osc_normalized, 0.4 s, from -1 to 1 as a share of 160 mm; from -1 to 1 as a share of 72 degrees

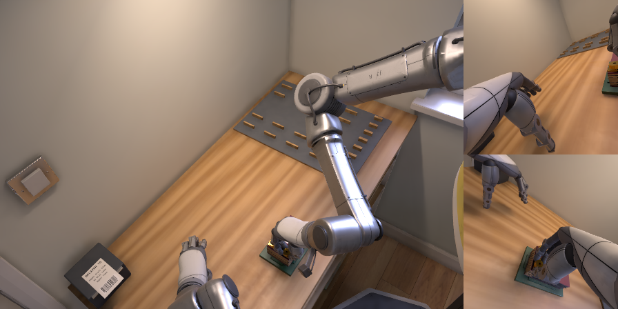R 418 -8 77, -1 0 -100, 89 -46 -1, 13, tips 16 35 134, 26 63 135, 6 66 135, -11 45 62. L 610 87 66, 5 -33 -94, -53 79 -31, 104, tips 9 10 133, 25 -112 135, 6 -113 135, -11 -113 131. Base. Camera 342 416 956, 28 -60 -75, -94 -33 -9

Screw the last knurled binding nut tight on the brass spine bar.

[-0.009, -0.009, 0.112, 0.000, 0.000, 0.000, 0.54, -0.010, -0.045, -0.003, -0.003, 0.058, 0.004, 0.000, 0.034, 0.001, 0.000, -0.006, 0.024, 0.000, 0.000, 0.000, 0.000, 0.000, 0.000, -1.00, 0.000, 0.000, 0.000, 0.000, 0.000, 0.000, 0.000, 0.000, 0.000, 0.000, 0.000, 0.000, 0.000, 0.000, 0.000]
